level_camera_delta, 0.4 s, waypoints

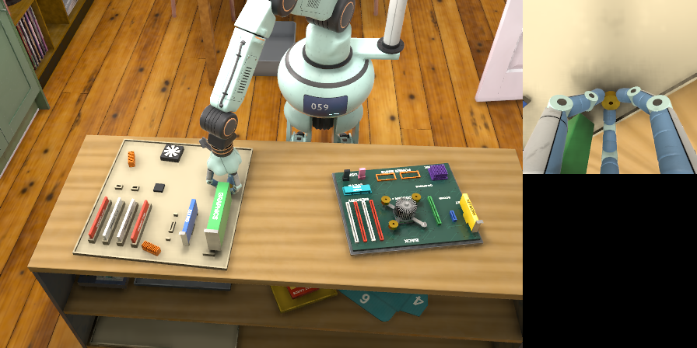R -144 1153 1007, 0 100 0, 97 0 23, 19, tips 0 -16 146, 15 9 146, -16 9 146. Base. Camera 1176, -3 74 67, 100 4 0

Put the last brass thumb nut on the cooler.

R506459498500500501485t500509496i489493494m510494495 B500500500
